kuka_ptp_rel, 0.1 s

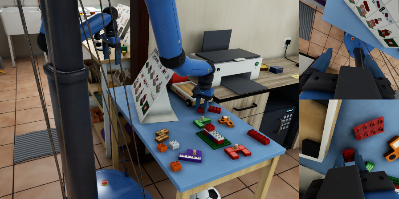R joints -6 15 59 0 -74 -10, 505 -171 25, 0 0 -100, 28 -96 0, 30. L joints 2 -33 145 0 -112 -2, 224 222 247, 0 0 -100, 0 -100 0, 94. Torso joints 787. Base. Camera -453 -792 631, 61 65 -45, 74 -67 3

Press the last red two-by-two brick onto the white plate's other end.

R: PTP_REL {A1 0.86, A2 -1.84, A3 5.31, A4 0.03, A5 -3.38, A6 -3.71}
R: GRIP(0.0)
L: PTP_REL {A1 -0.06, A2 0.02, A3 -0.01, A4 -0.01, A5 -0.02, A6 0.06}
